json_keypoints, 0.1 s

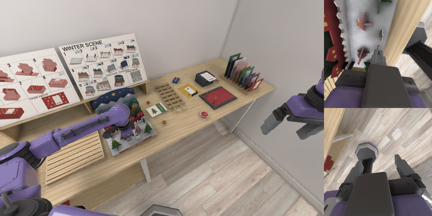R 400 -320 360, 0 0 -100, 0 -100 0, 94. L 450 246 68, 0 -1 -100, -76 -65 1, 2. Base. Camera 128 12 701, 67 11 -74, 16 -99 0
{"right": {"points": [399.2, -320.5, 480.3, 399.9, -263.5, 360.3, 399.6, -377.5, 360.3]}, "left": {"points": [450.1, 247.2, 188.5, 441.2, 238.8, 68.6, 458.1, 253.3, 68.4]}, "base": [0.0, 0.0, 0.000]}

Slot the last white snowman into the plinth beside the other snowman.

{"right": {"points": [399.7, -320.2, 480.3, 400.2, -263.2, 360.3, 400.0, -377.2, 360.3]}, "left": {"points": [450.0, 246.5, 184.4, 442.5, 239.3, 64.4, 457.8, 252.6, 64.4]}, "base": [0.2, 0.1, 0.000]}
